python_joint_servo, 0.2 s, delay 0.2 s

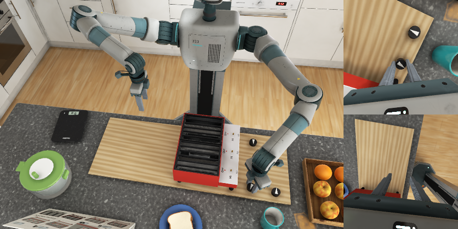R joints 138 50 -129 126 -65 75 153, 465 -272 1162, 0 0 -100, -100 0 0, 65. L joints 91 35 -103 72 -86 78 -23, 729 285 963, 0 0 -100, 87 50 0, 36. Torso joints 776. Base. Camera 1288 76 2193, -59 -15 -79, -18 98 -5
right.servo_j([2.410, 0.870, -2.246, 2.200, -1.138, 1.304, 2.667])
right.gripper.move(0.065)
left.servo_j([1.588, 0.607, -1.798, 1.261, -1.492, 1.366, -0.402])
left.gripper.move(0.036)
torso.move(0.776)
base.move(0.000, 0.000, 0.000)

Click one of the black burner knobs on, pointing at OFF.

left.servo_j([1.678, 0.604, -1.755, 1.306, -1.455, 1.474, -0.656])
left.gripper.move(0.023)
